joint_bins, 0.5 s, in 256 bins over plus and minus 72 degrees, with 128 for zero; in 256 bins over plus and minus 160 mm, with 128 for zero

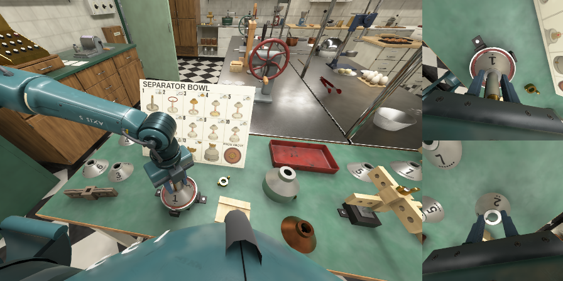R joints 98 86 -106 68 94 -83 20, 371 -645 956, 0 0 -100, -61 -79 0, 36. L joints 109 44 -118 133 -89 69 -47, 315 147 957, -1 -2 -100, 73 -68 1, 37. Torso joints 423. Base. Camera 110 12 1355, 71 11 -69, 15 -99 0

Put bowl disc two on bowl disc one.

133 128 134 129 124 117 126 61 128 128 128 128 128 128 128 186 128 128 128 128
